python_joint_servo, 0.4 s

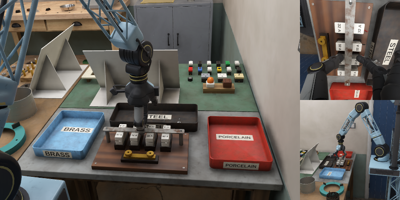R joints 21 26 -2 121 2 33 -28, 566 -214 84, 0 0 -100, 100 6 0, 38, tips 0 -32 176, 30 124 157, 0 29 178, -30 124 157. Torso joints 469. Camera -278 -450 686, 84 20 -50, 20 -98 -6
arm.servo_j([0.369, 0.452, -0.037, 2.104, 0.027, 0.581, -0.483])
arm.gripper.move(0.038)
arm.move_thumb(0.000, -0.032, 0.176)
arm.move_index(0.030, 0.124, 0.157)
arm.move_middle(0.000, 0.029, 0.178)
arm.move_ring(-0.030, 0.124, 0.157)
torso.move(0.469)

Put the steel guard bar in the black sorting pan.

arm.servo_j([0.369, 0.469, -0.036, 2.114, 0.024, 0.559, -0.487])
